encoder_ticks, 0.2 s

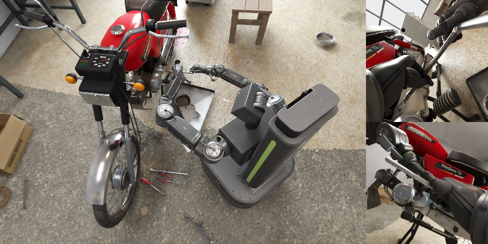R joints 42 28 -37 79 -51 28 116, 646 -57 336, 37 80 -47, 49 26 83, 0, tips 56 80 66, 19 35 48, 4 41 52, -10 35 39, -24 36 38. L joints 98 20 -106 76 57 -31 34, 693 2 348, 43 0 -90, -67 67 -32, 0, tips 10 -47 98, 17 -25 95, 5 -39 50, -8 -36 47, -18 -35 43. Torso joints 37. Base. Camera -214 489 1551, 42 -22 -88, -57 -82 -7
2524,2367,1625,2941,1472,2363,3369,0,56,80,66,19,35,48,4,41,52,-10,35,39,-24,36,38,3167,2279,839,2914,2696,1691,2432,0,10,-47,98,17,-25,95,5,-39,50,-8,-36,47,-18,-35,43,37,0,0,2048

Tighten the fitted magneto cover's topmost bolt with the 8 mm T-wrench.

2513,2358,1622,2937,1504,2345,3421,0,54,80,67,19,38,47,4,43,48,-10,38,39,-24,37,38,3165,2283,839,2913,2703,1700,2425,0,20,-72,80,24,0,66,5,-38,53,-8,-36,46,-18,-34,43,37,0,0,2048
